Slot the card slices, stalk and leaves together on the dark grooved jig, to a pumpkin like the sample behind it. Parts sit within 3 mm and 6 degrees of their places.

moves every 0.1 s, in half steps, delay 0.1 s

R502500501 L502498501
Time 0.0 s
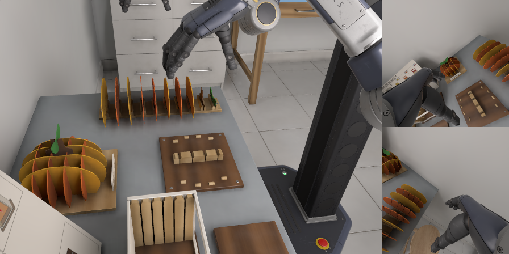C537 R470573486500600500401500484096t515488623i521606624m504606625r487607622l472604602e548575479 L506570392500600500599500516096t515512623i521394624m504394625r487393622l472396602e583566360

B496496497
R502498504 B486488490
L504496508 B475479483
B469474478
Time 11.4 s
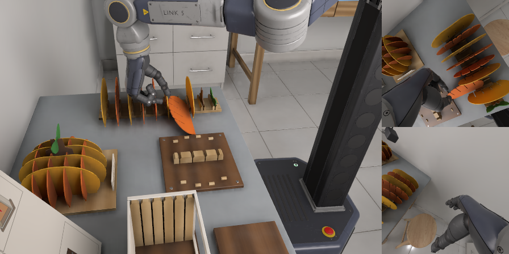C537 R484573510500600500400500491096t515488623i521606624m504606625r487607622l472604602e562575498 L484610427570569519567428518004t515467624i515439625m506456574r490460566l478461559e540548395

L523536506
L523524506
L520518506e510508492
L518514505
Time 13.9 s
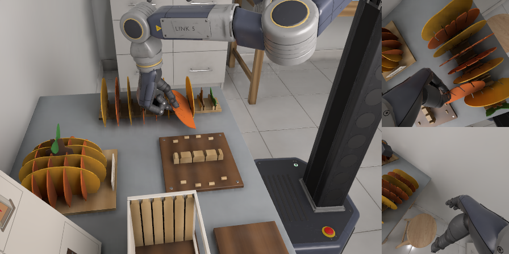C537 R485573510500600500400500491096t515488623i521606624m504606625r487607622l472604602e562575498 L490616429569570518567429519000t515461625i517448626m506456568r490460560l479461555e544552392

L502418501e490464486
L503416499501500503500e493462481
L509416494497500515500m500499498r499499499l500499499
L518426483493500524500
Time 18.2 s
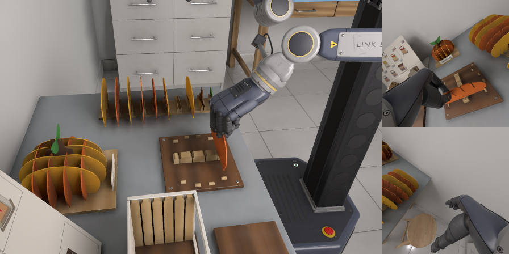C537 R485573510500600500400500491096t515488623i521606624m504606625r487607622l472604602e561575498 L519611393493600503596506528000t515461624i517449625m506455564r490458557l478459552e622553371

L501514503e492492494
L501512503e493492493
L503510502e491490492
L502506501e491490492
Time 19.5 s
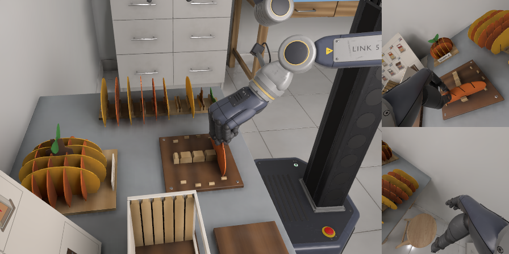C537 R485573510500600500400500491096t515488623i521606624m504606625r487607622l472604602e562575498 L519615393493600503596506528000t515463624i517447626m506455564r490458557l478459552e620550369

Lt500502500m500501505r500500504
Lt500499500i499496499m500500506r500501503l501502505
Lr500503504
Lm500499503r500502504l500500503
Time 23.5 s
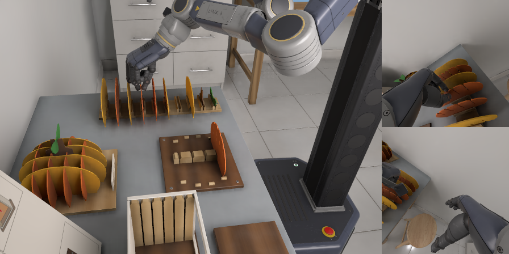C537 R485573510500600500400500491096t515488623i521606624m504606625r487607622l472604602e562575498 L468614449493600499596507527000t515461625i517445626m506457574r490460566l478461559e547560395

L502500501t501493497i501508497m500500497r500500497l501500498
Li501506497
Lt501488497i501506498m500500497r500500497l501500497
L502490501t501488497m500500497r500500497e492490497
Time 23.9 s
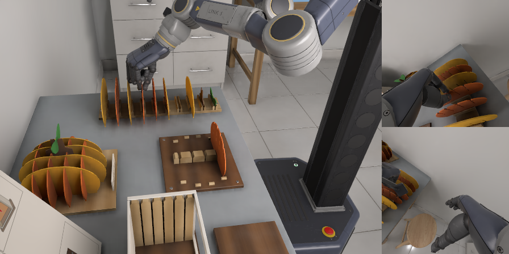C537 R485573510500600500400500491096t515488623i521606624m504606625r487607622l472604602e562575498 L468614449493600499596507527000t515462625i517450625m506456572r490460564l479461557e548560395

L502474501m500500497r500500497l500500498
L502452501
L502428501m500500497r500500497l500500498
L508412491e489466481
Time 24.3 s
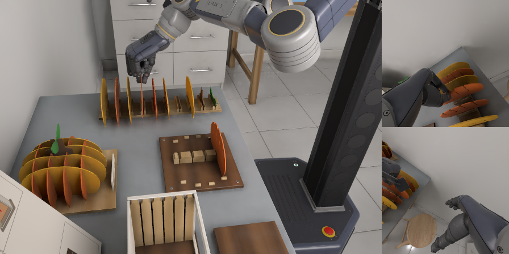C537 R484573510500600500400500491096t515488623i521606624m504606625r487607622l472604602e562575498 L468607449493600499596507527000t515461625i517449625m506456569r490460561l479460555e546557394

L522410474m500500497r500499498l500499498e501464467
L541430453e527478453
L557464433e557498440
L566488419m500499499r500499499l500499499e578508434
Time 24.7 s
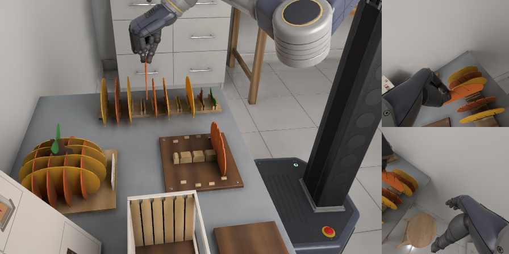C537 R484573510500600500400500491096t515488623i521606624m504606625r487607622l472604602e562575498 L475590441493600499596507527000t515461625i517449625m506456566r490459559l478460553e548551387

L571498415e592510439
L571500415e600506444
L570500417e606502451
L570502417e612496459
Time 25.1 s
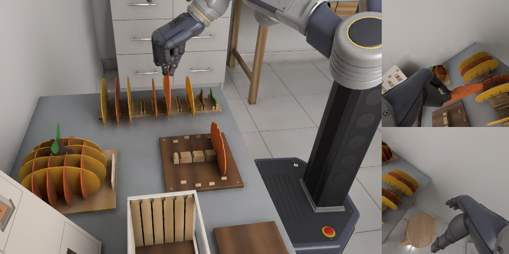C537 R485573510500600500400500491096t515488623i521606624m504606625r487607622l472604602e562575498 L490590422493600499596507527000t515461625i517449625m506455565r490458558l478459552e568553373

L569500419e616490467
L569506419e618488478
L568518420e620488489
L554540438500500500500e600496505
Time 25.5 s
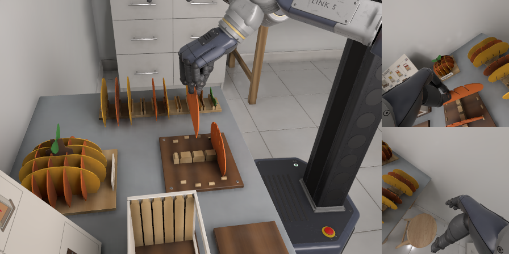C537 R485573510500600500400500491096t515488623i521606624m504606625r487607622l472604602e562575498 L505591404493600499596507527000t515461625i517449625m506455565r490458558l478459552e595551366

L532566464e564514516
L513572485e531524518
L505556496
L502530501
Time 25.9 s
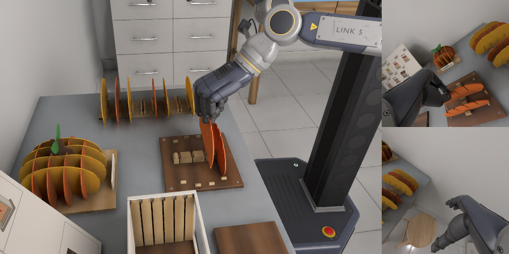C537 R485573510500600500400500491096t515488623i521606624m504606625r487607622l472604602e561575498 L511605396493600499596507527000t515461625i517449625m506455565r490458558l478459552e611554368

L502510501
hold
hold
Lt502488496i501505498r500499499
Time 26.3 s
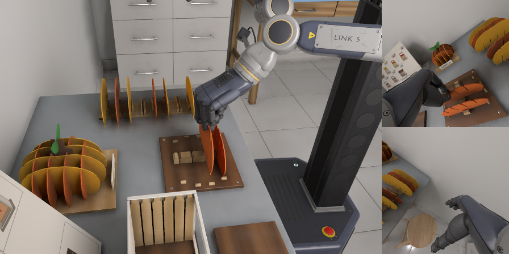C537 R485573510500600500400500491096t515488623i521606624m504606625r487607622l472604602e561575498 L511608396493600499596507527000t515461625i517449625m506455565r490458558l478459552e612555369

L501500503501498498500
L499502502503494492500
L499502502503494492500
L499504502
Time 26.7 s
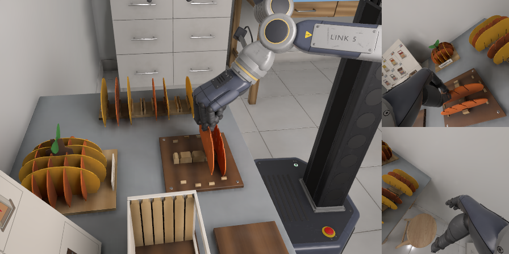C537 R485573510500600500400500491096t515488623i521606624m504606625r487607622l472604602e561575498 L511608396496600500595503530000t515461625i517449625m506455565r490458557l478459552e610556369

L501508503
L503510502
L503512502500500500500
L502514501
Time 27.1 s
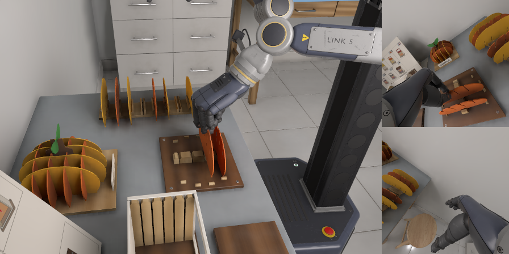C537 R485573510500600500400500491096t515488623i521606624m504606625r487607622l472604602e561575498 L511610396497600501595503530000t515461625i517449625m506455565r490458557l478459552e609556370

L502514501
L501512503
L501508503
L502506501
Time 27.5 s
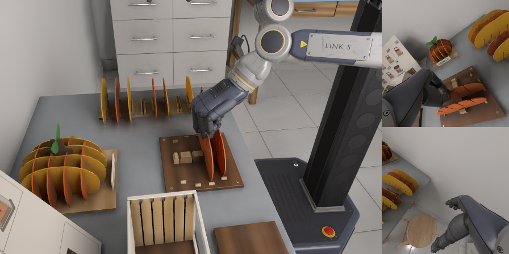C537 R485573510500600500400500491096t515488623i521606624m504606625r487607622l472604602e561575498 L511614396497600501595502530000t515461625i517449625m506455565r490458557l478459552e609558371

hold
L503500502
hold
hold
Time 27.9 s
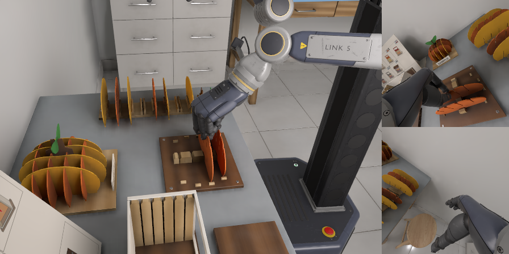C537 R485573510500600500400500491096t515488623i521606624m504606625r487607622l472604602e561575498 L511614396497600501595502530000t515461625i517449625m506455565r490458557l478459552e609558371

Lt501491498i500504499
Lt500497499i500501500
Lt500501500i500499500
Lt500503500i500499501
Lt500504500i500497501
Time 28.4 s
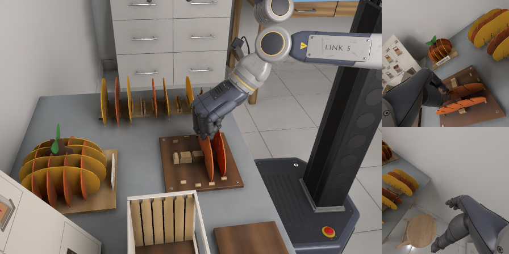C537 R485573510500600500400500491096t515488623i521606624m504606625r487607622l472604602e561575498 L511614396497600501595502530000t515462625i517448626m506455565r490458557l478459552e610558371

Lt500504500i499495501
Lt500505499i499492500m500501504r500501504l500500502
Lt500502499i499496499m500500506l500500503
Lt500500499m500500506l501502505
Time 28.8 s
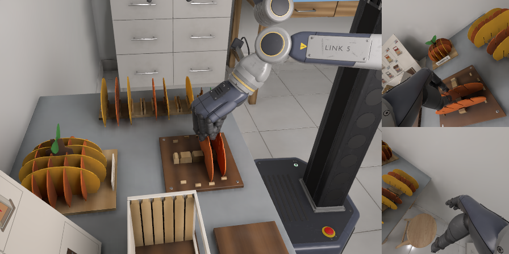C537 R485573510500600500400500491096t515488623i521606624m504606625r487607622l472604602e561575498 L511614396497600501595502530002t515467625i516443627m506456567r490458559l478459553e610558371

Lt500498500m500500502r500502504l500501503
L502496501m500500502
L502480501m500500502r500501503l500500502
L499462504r500500502
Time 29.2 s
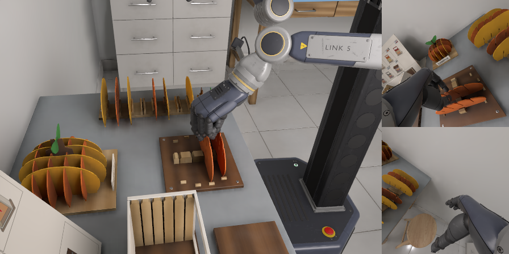C537 R485573510500600500400500491096t515488623i521606624m504606625r487607622l472604602e561575498 L511614396497600501595502530002t515465624i516441626m506456571r490460564l478460557e610558371

L487446515i500501500m500500502l501501503e470482484
L468440529r500500502l500500501e443486484
L446460548l500501501e414502495
L428486565499502502500e392516509
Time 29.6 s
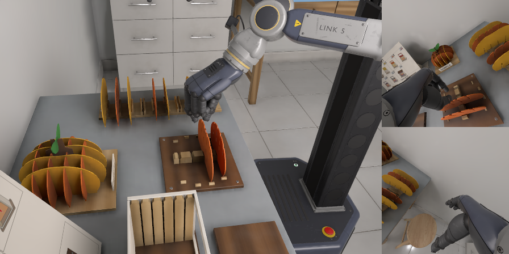C537 R485573510500600500400500491096t515488623i521606624m504606625r487607622l472604602e562575498 L506603400497600501595503530001t515465624i516441626m506456574r490460566l478461559e603555368

L420498572e387518521
L420498572e389512529
L421498570499500502500e393504537
L423498571e397498542
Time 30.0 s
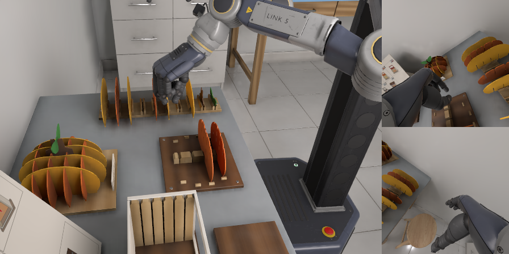C537 R484573510500600500400500491096t515488623i521606624m504606625r487607622l472604602e561575498 L488602416497600501596503529001t515465624i516441626m506456574r490460566l478461560e579558372

L422498573498502503500e401492547
L420498572e407488553
L420498569e412484559
L421498570e418480565
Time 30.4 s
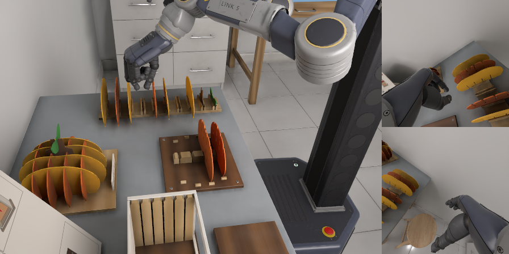C537 R484573510500600500400500491096t515488623i521606624m504606625r487607622l472604602e562575498 L470602431496600500596504528001t515465624i516441626m506456574r490460566l478461560e557556382

L421502570499500504500e426480571
L428512565
L453534541
L479554517499502502500
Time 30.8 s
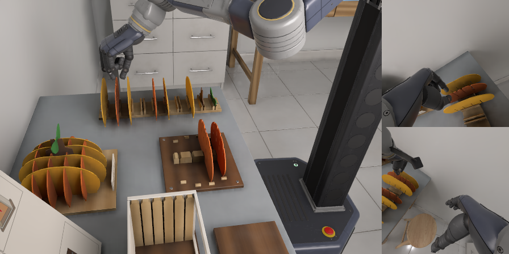C537 R484573510500600500400500491096t515488623i521606624m504606625r487607622l472604602e562575498 L453605446496600499596505528001t515465624i516441626m506456574r490460566l478461560e540552398

L495552504
L501536498
L503516499
hold
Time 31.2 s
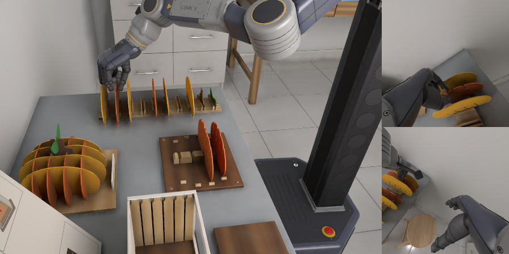C537 R485573510500600500400500491096t515488623i521606624m504606625r487607622l472604602e562575498 L451615446495600499596505528001t515465624i516441626m506456574r490460566l478461560e540556403

hold
hold
Lt500496500i500505500
Lt500495500i501506500
L503498499t500495500i501507500
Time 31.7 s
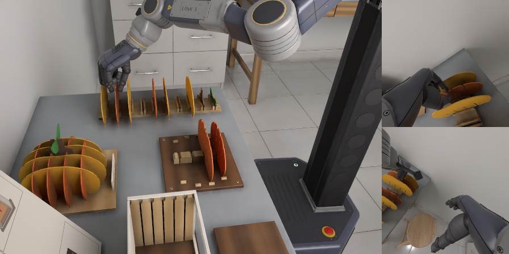C537 R485573510500600500400500491096t515488623i521606624m504606625r487607622l472604602e562575498 L451615447495600499596505528000t515463625i516443626m506456574r490460566l478461560e540556403

Lt500495500i501505499
Lt500498499
Lt501493497i501507497m500501498r500499498l501499498
Lt501491497m500500497r500500497
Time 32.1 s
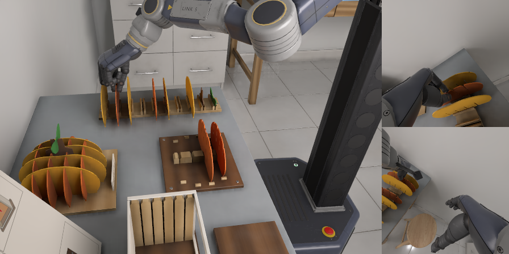C537 R485573510500600500400500491096t515488623i521606624m504606625r487607622l472604602e562575498 L452615446495600499596505528000t515462625i517449626m506456574r490460566l478461560e540556403

Lt501487497i501507498m500500497l501499497
L502496501t501488497m500500497r500500497
L502484501m500500497r500500497l500500498
L502466501i501508497m500500497r500500497l500500498e493484493
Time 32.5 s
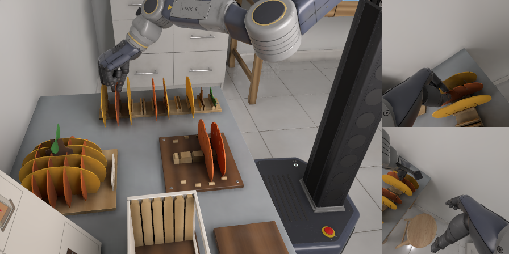C537 R485573510500600500400500491096t515488623i521606624m504606625r487607622l472604602e562575498 L452614446495600499596505528000t515460625i517448626m506456570r491460563l479460556e540556403

L502444501e489474488
L506426499i502509497m500500497r500500497l500499498e490472486
L514414490e497470476
L527414477e505472465
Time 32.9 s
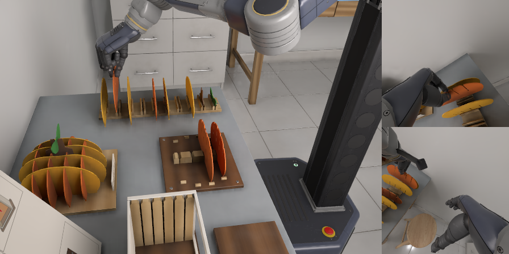C537 R484573510500600500400500491096t515488623i521606624m504606625r487607622l472604602e562575498 L452601446495600499596505528000t515460625i517448626m507456566r491460560l479460554e538551400

L547440455m500499498r499499499l500499498e529490447
L567470437e554508435
L574490429e568518435
L575498428r500498499e576518438
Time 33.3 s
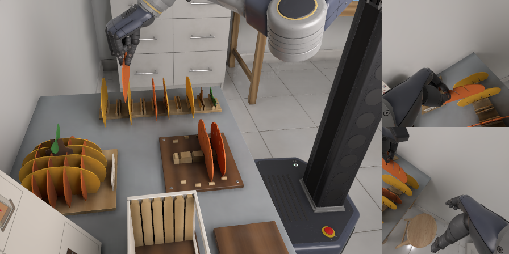C537 R485573510500600500400500491096t515488623i521606624m504606625r487607622l472604602e562575498 L463590435494600499596506528000t515460625i517448626m507455564r490459558l478458552e545549388

L577500429e582516442
L577500429e588516448
L577502429e593514454
L577502429e598510462
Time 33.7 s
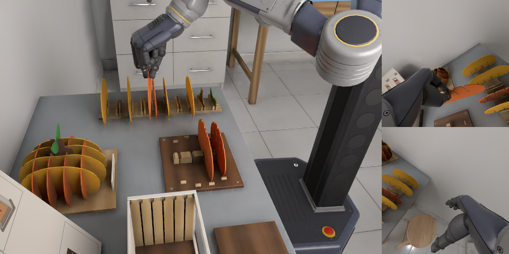C537 R485573510500600500400500491096t515488623i521606624m504606625r487607622l472604602e562575498 L480590419494600499596506528000t515460625i517448626m507455564r490458557l478458552e564553375

L577500429e601504469
L574502429500498500500e603502476
L571516434t503490497e604506488
L562536443e598510501
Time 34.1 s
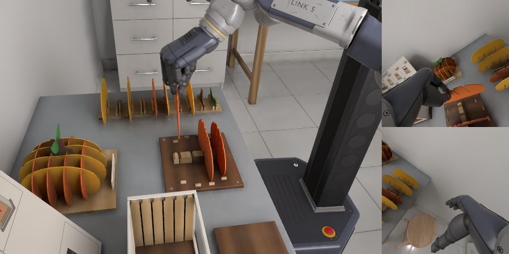C537 R485573510500600500400500491096t515488623i521606624m504606625r487607622l472604602e561575498 L496591402494600499596506528000t515460625i517448626m507455564r490458557l478458552e587555368

L542558463e569516513
L518572483
L505560496
L502540501
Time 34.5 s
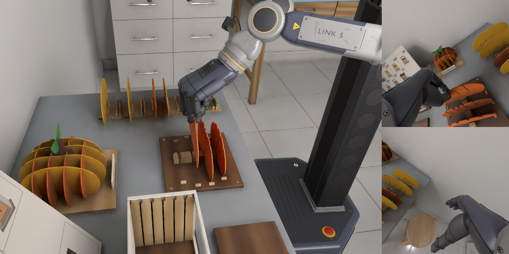C537 R485573510500600500400500491096t515488623i521606624m504606625r487607622l472604602e562575498 L504604395494600499596506528000t516460625i517447626m507455564r490458557l478458552e603559370

L502518501
hold
hold
L503498502
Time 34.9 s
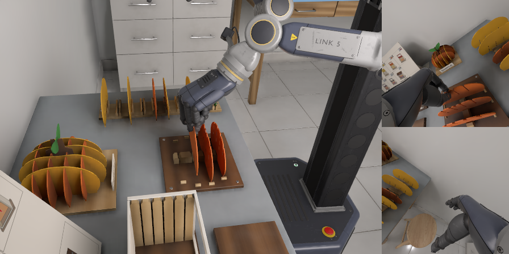C537 R485573510500600500400500491096t515488623i521606624m504606625r487607622l472604602e562575498 L504608395494600499596506528000t516460625i517447626m507455564r490458557l478458552e605561372

hold
L503500502497496501500
L503502502496492502500
L503506502498494503500
L502506501
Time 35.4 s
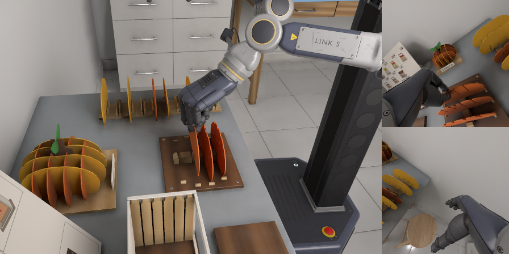C537 R485573510500600500400500491096t515488623i521606624m504606625r487607622l472604602e562575498 L504608395494600497595507531000t516460625i517447626m507455564r490458557l478458552e605562373

L501508503
L501512503
L502514501
L502514501
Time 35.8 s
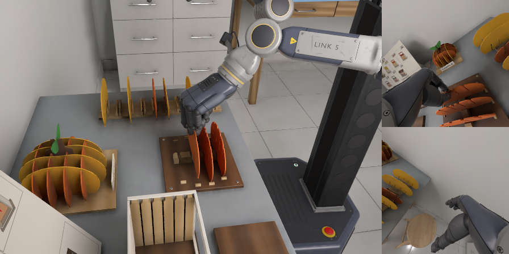C537 R485573510500600500400500491096t515488623i521606624m504606625r487607622l472604602e562575498 L504611395493600497594508532000t516460625i517447626m507455564r490458557l478458552e605564374

L503512502
L503512502
L502508501
L502504501
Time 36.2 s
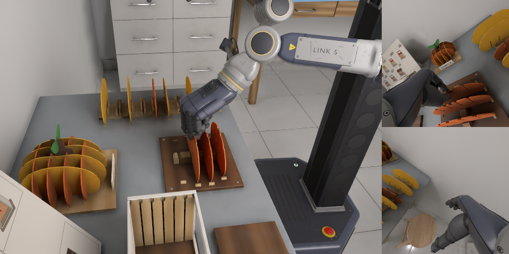C537 R485573510500600500400500491096t515488623i521606624m504606625r487607622l472604602e562575498 L504614395493600497594508532000t516460625i517447626m507455564r490458557l478458552e606565375

L502502501
hold
L502500501
hold
Lt502493498i501507498
Lt501498499i500502499
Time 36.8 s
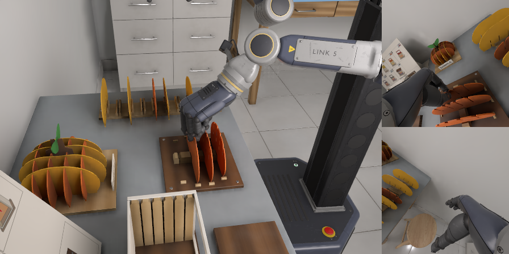C537 R485573510500600500400500491096t515488623i521606624m504606625r487607622l472604602e562575498 L504614395493600497594508532000t516459625i517447626m507455564r490458557l478458552e606565376

Lt500501500i500499500
Lt500502500i500498500
Lt500502500i499495501
Lt500503499i499493500
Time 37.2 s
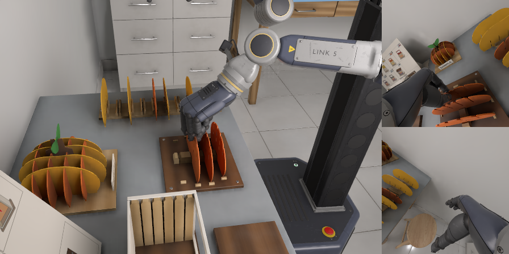C537 R485573510500600500400500491096t515488623i521606624m504606625r487607622l472604602e562575498 L504614395493600497594508532000t515463625i518448626m507455564r490458557l478458552e606565376

Lt500504499i498487500m500501504r500501504l500500502
Lt500503500i499493499m500500506l500502505
Lt500501500i499497499m500500505l500501503
Li500502500m500499504r500500502l500501502
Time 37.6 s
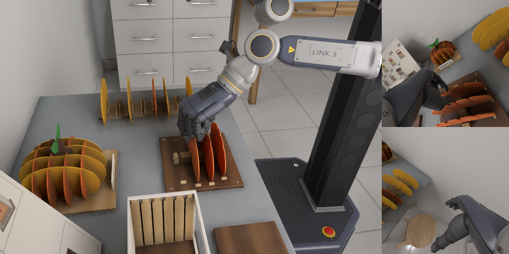C537 R485573510500600500400500491096t515488623i521606624m504606625r487607622l472604602e562575498 L504615395493600497594507532004t515466624i516439626m507456568r490459561l478460555e606565376

L501496503m500500502r500500502l501501503
L501480503m500500502
L501462506m500500502r500500502l501501503e488484485
L496446517r500500502
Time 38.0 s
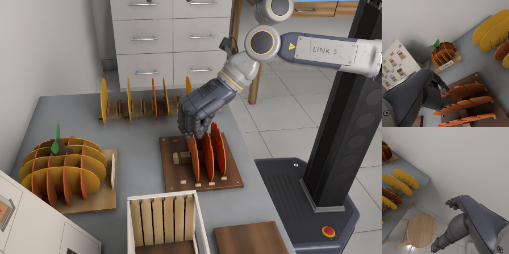C537 R485573510500600500400500491096t515488623i521606624m504606625r487607622l472604602e562575498 L504612395493600497594508532002t515466624i516441626m507455571r490459563l479461558e606565375

L487438534r500500502
L473458561m500501502
L459484586501502498500r500501501e413516514
L455498595r500501501e403516522
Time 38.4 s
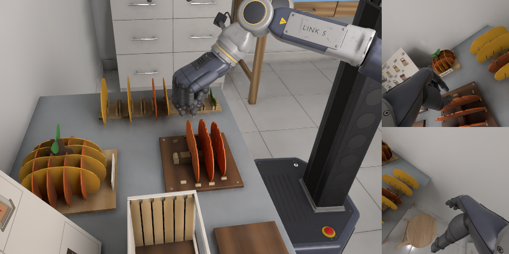C537 R485573510500600500400500491096t515488623i521606624m504606625r487607622l472604602e561575498 L499602405493600497595507532002t515466624i516441626m507456574r490459565l479461559e597564374

L457498596e405514530
L457498596500502500500e407510538
L457498596e409504542
L458498595e410500548
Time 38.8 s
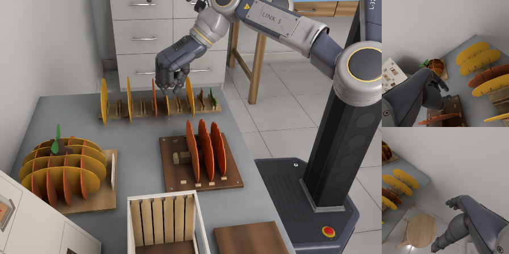C537 R484573510500600500400500491096t515488623i521606624m504606625r487607622l472604602e562575498 L489602426494600498595506531002t515466624i516441626m507456574r490460566l479461559e576567380

L456500594502502501500e415496551
L458506595e422492556
L462514588e432492558
L475534558500502500500
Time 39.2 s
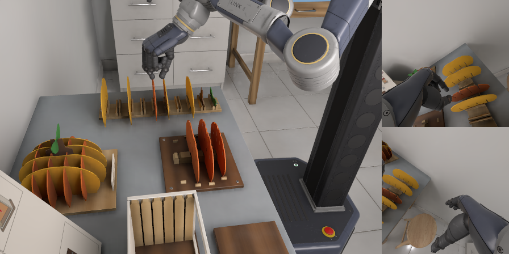C537 R484573510500600500400500491096t515488623i521606624m504606625r487607622l472604602e562575498 L479603447495600499595506530002t515466624i516441626m507456574r490460566l479461559e557566392

L490552525
L500548507
L502534501
L503516499
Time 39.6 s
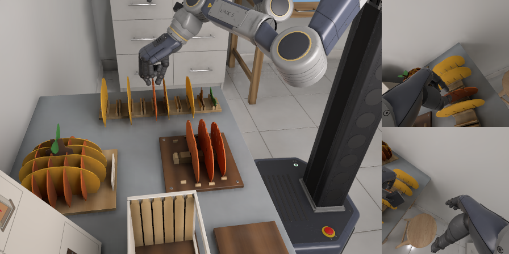C537 R485573510500600500400500491096t515488623i521606624m504606625r487607622l472604602e562575498 L476613452495600499596505529002t515466624i516441626m507456574r490460566l479461559e553568398

hold
L502498501
hold
Lt500496500i500504500
Lt500495500i500505500
